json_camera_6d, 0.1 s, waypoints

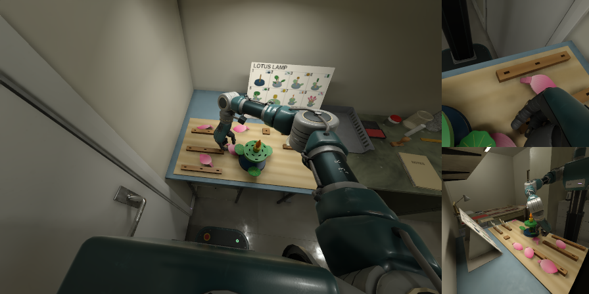R 44 -7 724, 42 51 75, -76 65 -1, 17, tips 15 24 124, 15 69 126, 7 43 74, -10 40 66, -21 39 59. Base. Head 7 58. Camera 683, 0 -53 -85
{"arm": {"position": [0.044, -0.007, 0.724], "rotation": [0.489, 0.568, -0.662, -0.762, 0.648, -0.008], "gripper": 0.017, "thumb": [0.015, 0.024, 0.124], "index": [0.015, 0.069, 0.126], "middle": [0.007, 0.043, 0.074], "ring": [-0.010, 0.040, 0.066], "little": [-0.021, 0.039, 0.059]}, "base": [0.000, 0.000, 0.000], "head": [0.114, 1.008]}

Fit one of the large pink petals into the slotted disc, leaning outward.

{"arm": {"position": [0.046, -0.014, 0.723], "rotation": [-0.053, 0.757, -0.651, -0.959, 0.144, 0.245], "gripper": 0.016, "thumb": [0.015, 0.024, 0.124], "index": [0.015, 0.069, 0.126], "middle": [0.006, 0.043, 0.074], "ring": [-0.010, 0.040, 0.066], "little": [-0.021, 0.039, 0.059]}, "base": [0.000, 0.000, 0.001], "head": [0.114, 1.008]}
